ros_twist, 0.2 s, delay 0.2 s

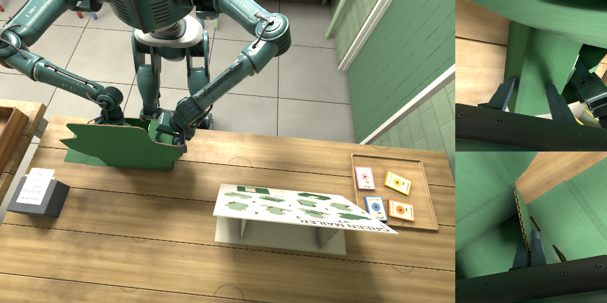R 510 -96 24, 44 -16 -88, -34 -94 0, 2. L 482 98 88, -1 -49 -87, -2 -87 49, 55. Base. Camera 847 316 829, -40 -1 -91, -6 100 2

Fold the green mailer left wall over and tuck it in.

right_twist: {linear: {x: 0.000, y: 0.000, z: 0.000}, angular: {x: 0.00, y: 0.00, z: 0.00}}
right_gripper: {position: 0.000}
left_twist: {linear: {x: 0.024, y: 0.002, z: -0.065}, angular: {x: 0.61, y: -0.44, z: 0.08}}
left_gripper: {position: 0.045}
cmd_vel: {linear: {x: 0.000, y: 0.000}, angular: {z: 0.00}}
